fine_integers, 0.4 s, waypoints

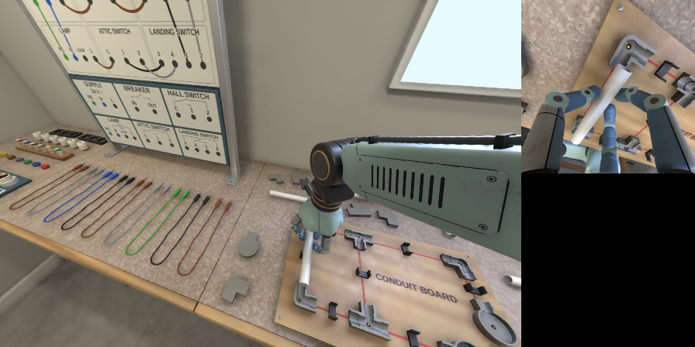R 338 131 59, 0 0 -100, -14 -99 0, 20, tips 0 -21 147, 13 11 145, -14 11 145. Base. Camera 87 224 483, 75 12 -65, 16 -99 0
33804,13105,5926,31295,-2270,15,2049,0,-2058,14661,1324,1051,14517,-1357,1065,14482,0,0,0

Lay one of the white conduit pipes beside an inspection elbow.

34004,13287,3881,31253,-2267,-254,583,0,-1275,14377,823,457,14236,-913,564,14219,-9,-4,0
